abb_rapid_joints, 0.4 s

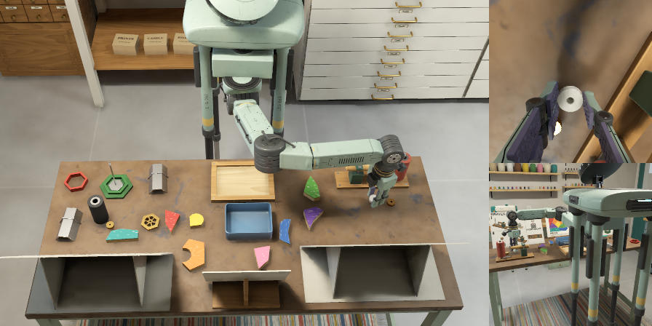R joints -10 107 -91 89 -73 90 -17, 536 456 39, 0 0 -100, -90 -44 0, 30. Torso joints 594. Base. Camera 1614 49 1551, -62 -2 -78, -4 100 1
MoveAbsJ [-10.1,106.8,-90.5,89.0,-73.0,89.9,-17.4], vmax, fine, tool0;
g_MoveTo 29.8;
Set_torso [594.0];
Set_base [0.0,0.0,0.0];

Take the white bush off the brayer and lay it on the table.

MoveAbsJ [-10.1,106.0,-91.4,89.5,-73.9,89.0,-17.1], vmax, fine, tool0;
g_MoveTo 45.0;
Set_base [-0.2,0.0,0.0];
